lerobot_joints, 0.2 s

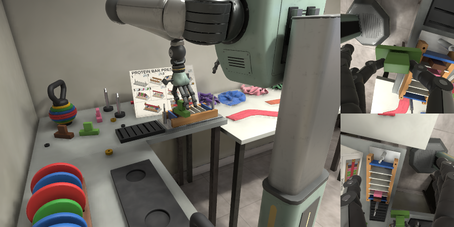R joints 124 51 -128 123 -70 11 -29, 450 -275 259, 1 0 -100, -100 -10 -1, 126, tips 0 -75 145, 23 74 147, 0 74 147, -23 74 147. L joints 100 17 -112 109 -69 7 0, 432 44 174, -8 0 -100, 100 -2 -8, 35, tips 0 27 145, 23 -79 145, 0 -26 146, -23 -78 145. Torso joints 904. Base. Camera -369 655 548, 76 -52 -39, -58 -82 -4
{"right_j1.pos": 124.2, "right_j2.pos": 51.1, "right_j3.pos": -128.0, "right_j4.pos": 122.7, "right_j5.pos": -70.1, "right_j6.pos": 11.5, "right_j7.pos": -28.7, "right_grip.pos": 100, "right_thumb_x.pos": 0.0, "right_thumb_y.pos": -75.3, "right_thumb_z.pos": 145.1, "right_index_x.pos": 23.0, "right_index_y.pos": 73.7, "right_index_z.pos": 146.7, "right_middle_x.pos": 0.0, "right_middle_y.pos": 73.7, "right_middle_z.pos": 146.7, "right_ring_x.pos": -23.0, "right_ring_y.pos": 73.7, "right_ring_z.pos": 146.7, "left_j1.pos": 99.6, "left_j2.pos": 16.9, "left_j3.pos": -111.8, "left_j4.pos": 108.8, "left_j5.pos": -68.9, "left_j6.pos": 6.9, "left_j7.pos": -0.5, "left_grip.pos": 28, "left_thumb_x.pos": 0.0, "left_thumb_y.pos": 26.7, "left_thumb_z.pos": 144.5, "left_index_x.pos": 23.0, "left_index_y.pos": -79.2, "left_index_z.pos": 144.7, "left_middle_x.pos": 0.0, "left_middle_y.pos": -25.9, "left_middle_z.pos": 146.5, "left_ring_x.pos": -23.0, "left_ring_y.pos": -78.0, "left_ring_z.pos": 144.8, "t1.pos": 903.5, "forward.pos": 0.0, "left.pos": 0.0, "turn_left.pos": 0.0}

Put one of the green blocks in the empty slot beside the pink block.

{"right_j1.pos": 124.1, "right_j2.pos": 51.0, "right_j3.pos": -128.0, "right_j4.pos": 122.7, "right_j5.pos": -70.0, "right_j6.pos": 11.4, "right_j7.pos": -28.6, "right_grip.pos": 100, "right_thumb_x.pos": 0.0, "right_thumb_y.pos": -75.3, "right_thumb_z.pos": 145.1, "right_index_x.pos": 23.0, "right_index_y.pos": 73.6, "right_index_z.pos": 146.8, "right_middle_x.pos": 0.0, "right_middle_y.pos": 73.6, "right_middle_z.pos": 146.8, "right_ring_x.pos": -23.0, "right_ring_y.pos": 73.6, "right_ring_z.pos": 146.8, "left_j1.pos": 99.9, "left_j2.pos": 14.2, "left_j3.pos": -111.4, "left_j4.pos": 107.5, "left_j5.pos": -68.6, "left_j6.pos": 7.7, "left_j7.pos": 4.1, "left_grip.pos": 16, "left_thumb_x.pos": 0.0, "left_thumb_y.pos": -5.7, "left_thumb_z.pos": 130.0, "left_index_x.pos": 23.0, "left_index_y.pos": -78.8, "left_index_z.pos": 144.9, "left_middle_x.pos": 0.0, "left_middle_y.pos": 22.3, "left_middle_z.pos": 118.5, "left_ring_x.pos": -23.0, "left_ring_y.pos": -78.1, "left_ring_z.pos": 144.7, "t1.pos": 904.0, "forward.pos": 0.0, "left.pos": 0.2, "turn_left.pos": 0.0}
